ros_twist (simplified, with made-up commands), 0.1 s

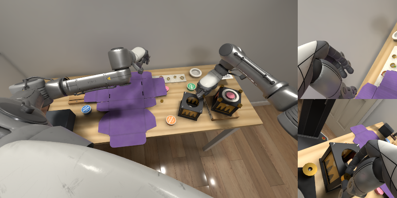R 625 -62 905, 0 0 -100, -80 60 0, 4, tips 17 36 122, 19 65 124, 7 47 77, -11 43 69. L 631 287 991, 31 2 -95, -95 9 -31, 27, tips 15 -29 134, 26 -72 136, 7 -72 135, -11 -44 71. Base. Head 24 56. Camera 122 31 1511, 51 22 -83, 40 -92 0

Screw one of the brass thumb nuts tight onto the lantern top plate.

right_twist: {linear: {x: 0.001, y: 0.000, z: 0.004}, angular: {x: -0.01, y: 0.01, z: -0.75}}
right_gripper: {position: 0.000}
right_thumb: {thumb_x: 0.002, thumb_y: 0.012, thumb_z: -0.007}
right_index: {index_x: 0.000, index_y: 0.000, index_z: 0.000}
right_middle: {middle_x: 0.001, middle_y: 0.001, middle_z: -0.016}
right_ring: {ring_x: 0.000, ring_y: 0.000, ring_z: -0.012}
left_twist: {linear: {x: 0.000, y: 0.000, z: 0.000}, angular: {x: 0.00, y: 0.00, z: 0.00}}
left_gripper: {position: 0.027}
left_thumb: {thumb_x: 0.000, thumb_y: 0.000, thumb_z: 0.000}
left_index: {index_x: 0.000, index_y: 0.000, index_z: 0.000}
left_middle: {middle_x: 0.000, middle_y: 0.000, middle_z: 0.000}
left_ring: {ring_x: 0.000, ring_y: 0.000, ring_z: 0.000}
cmd_vel: {linear: {x: 0.000, y: 0.000}, angular: {z: 0.00}}
head: {pan: 0.00, tilt: 0.00}
